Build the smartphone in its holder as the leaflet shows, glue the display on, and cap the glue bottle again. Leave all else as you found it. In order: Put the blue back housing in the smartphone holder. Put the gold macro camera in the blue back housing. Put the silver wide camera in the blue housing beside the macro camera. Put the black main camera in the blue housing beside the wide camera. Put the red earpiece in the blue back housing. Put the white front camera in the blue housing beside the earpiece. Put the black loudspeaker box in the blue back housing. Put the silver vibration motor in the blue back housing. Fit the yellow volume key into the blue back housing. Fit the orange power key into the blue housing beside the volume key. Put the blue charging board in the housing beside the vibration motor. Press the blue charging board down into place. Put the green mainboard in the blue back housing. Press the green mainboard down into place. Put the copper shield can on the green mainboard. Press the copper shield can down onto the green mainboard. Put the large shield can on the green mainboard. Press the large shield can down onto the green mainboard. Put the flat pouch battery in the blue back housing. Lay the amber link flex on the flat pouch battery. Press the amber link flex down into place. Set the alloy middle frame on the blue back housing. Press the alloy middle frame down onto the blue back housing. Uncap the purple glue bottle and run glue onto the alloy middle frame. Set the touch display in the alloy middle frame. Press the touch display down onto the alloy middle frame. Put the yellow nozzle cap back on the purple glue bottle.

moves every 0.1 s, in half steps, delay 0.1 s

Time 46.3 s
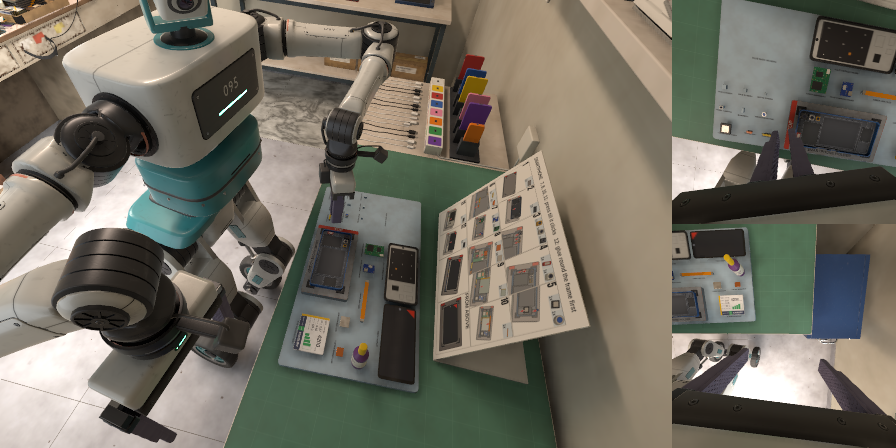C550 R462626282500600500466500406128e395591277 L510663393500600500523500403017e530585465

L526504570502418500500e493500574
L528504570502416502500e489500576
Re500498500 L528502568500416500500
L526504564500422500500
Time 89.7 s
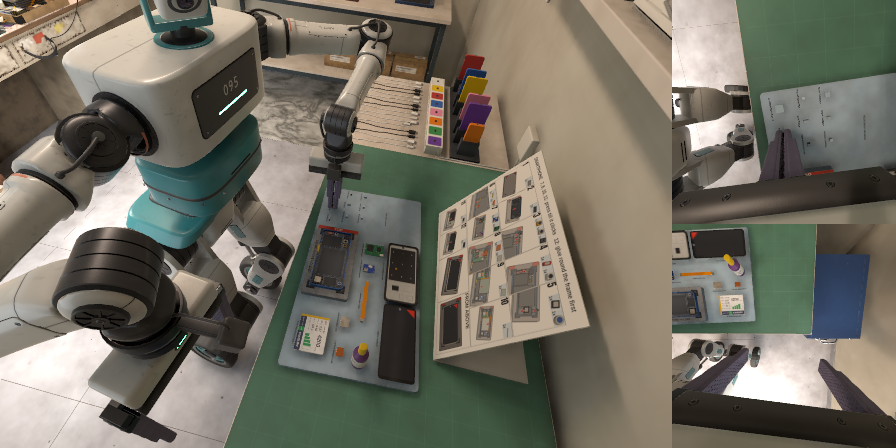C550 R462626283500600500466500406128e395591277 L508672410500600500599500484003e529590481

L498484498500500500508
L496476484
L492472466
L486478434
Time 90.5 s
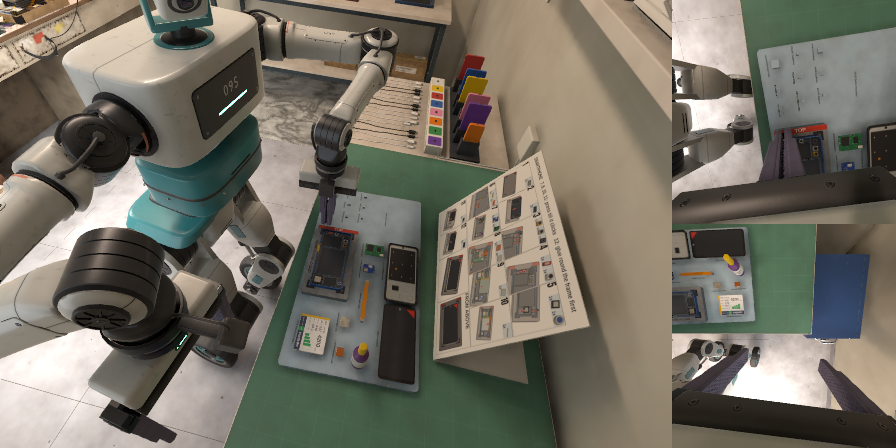C550 R462626282500600500466500406128e395591277 L503665384500600501599501484004e529587453

L479496402
L483502422
L488510446
L496514470
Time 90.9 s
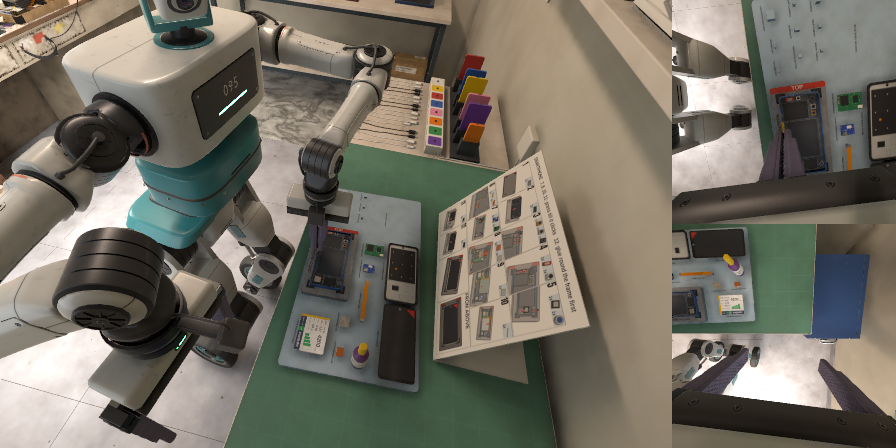C550 R462626282500600500466500406128e395591277 L499665367500600501599500484004e525589437

L498516488
L500510498
hold
hold
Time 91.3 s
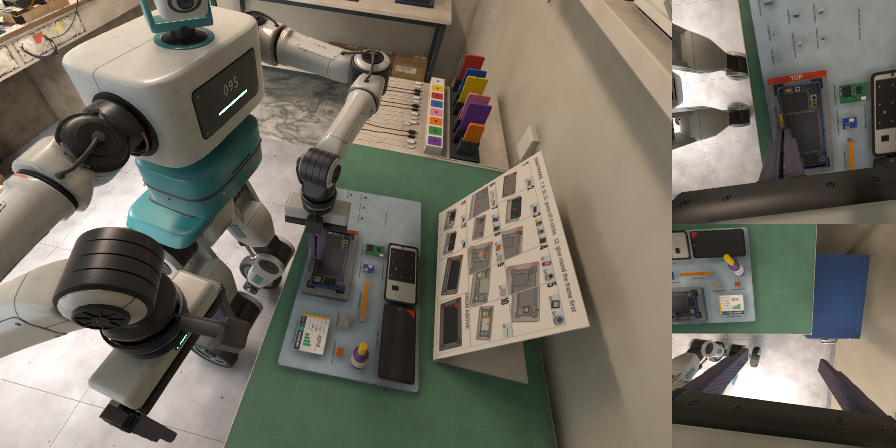C550 R462626283500600500466500406128e395591277 L499667365500600500599500484004e524590435

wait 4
L500504500
L500508500
L500508500
L500506500
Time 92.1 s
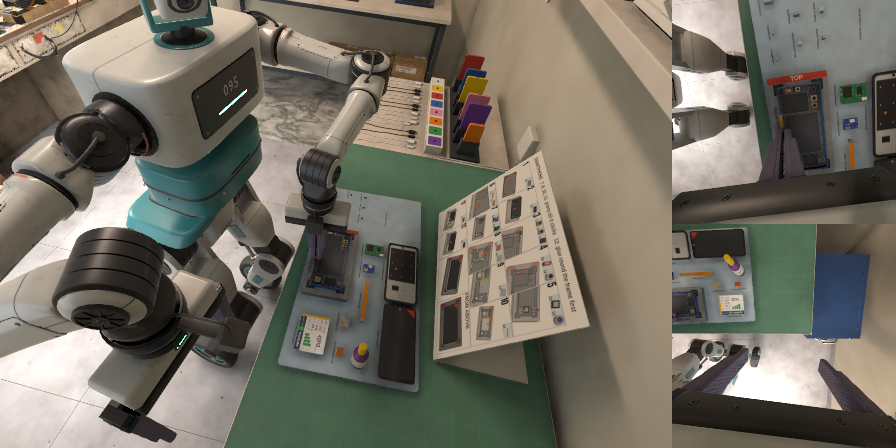C550 R462626282500600500466500406128e395591277 L499668365500600500599500484004e524591435

hold
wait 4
L500500498500500500514
L500500498500500500505
L500500500
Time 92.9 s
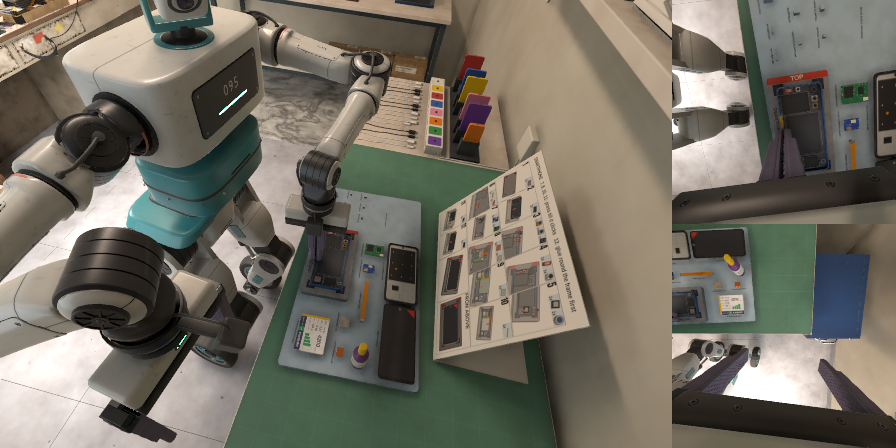C550 R462626283500600500466500406128e395591277 L499669365500600500599500484004e524591435

hold
L500500500500500500497
hold
hold
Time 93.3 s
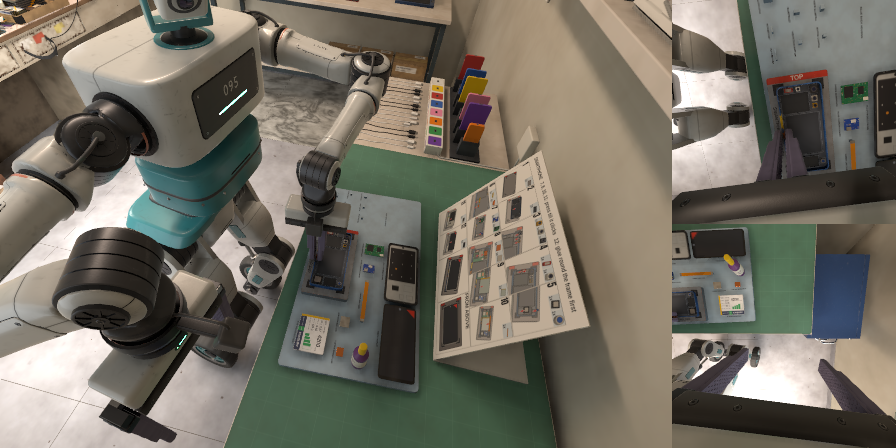C550 R462626283500600500466500406128e395591277 L499669365500600500599500484007e524591435

hold
L500500500500500500497
L500500500500500500497
hold
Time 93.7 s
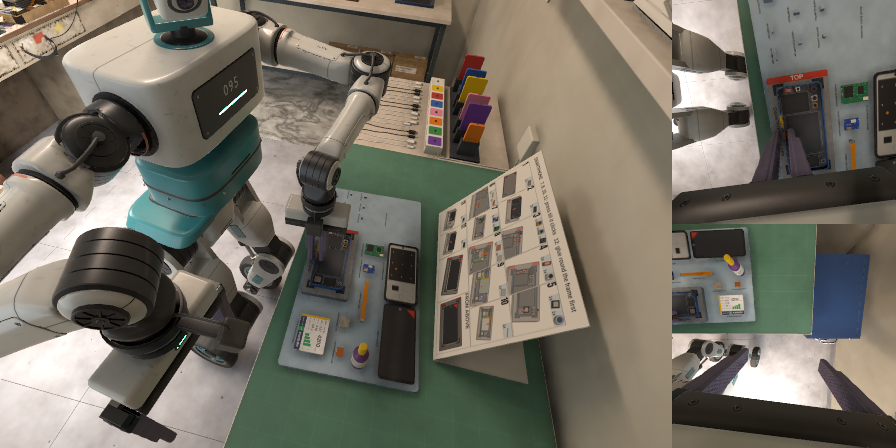C550 R462626283500600500466500406128e395591277 L499669365500600500599500484015e524591435

hold
L500500500500500500497
hold
L500496500
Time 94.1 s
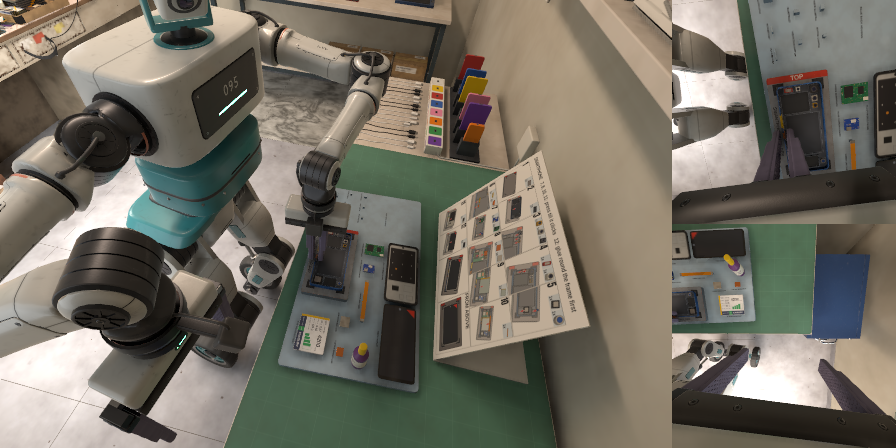C550 R462626283500600500466500406128e395591277 L499669365500600500599500484012e524591435

L500488500
L510478498
L524472496500500500531
L552480492
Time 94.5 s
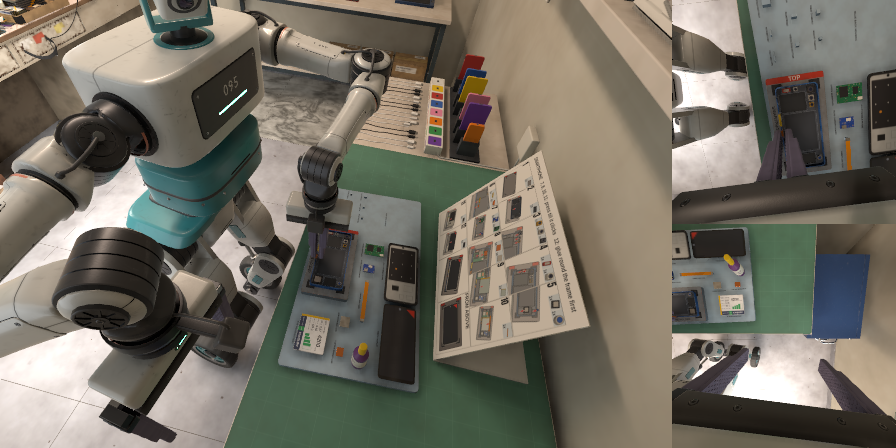C550 R462626283500600500466500406128e395591277 L501665365500600500599500484007e524589436

L586492487
L602500483
L602504483
L584508485
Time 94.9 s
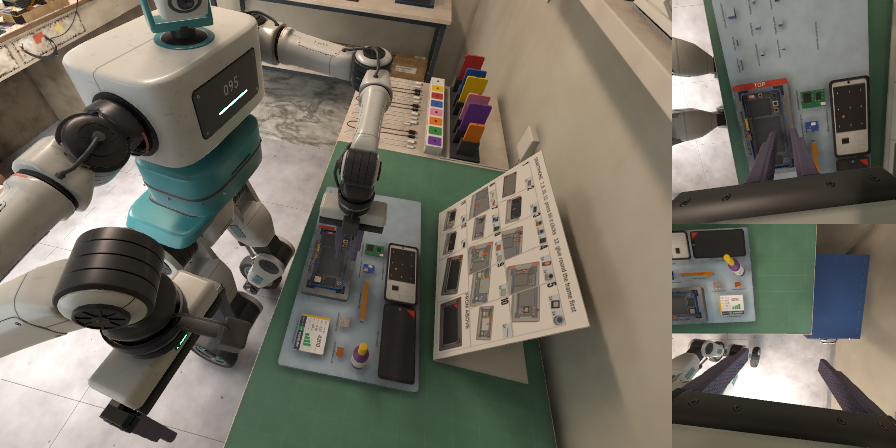C550 R462626283500600500466500406128e395591277 L522664362499600500599501484038e524589436

L560514490
L536518494
L516518496
L504514498
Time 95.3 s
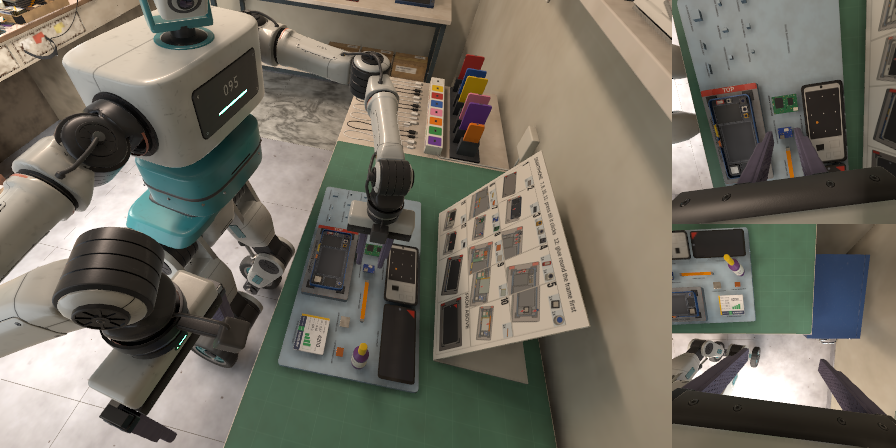C550 R462626283500600500466500406128e395591277 L531667360499600500599501484038e524591435

hold
hold
hold
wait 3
L500512500
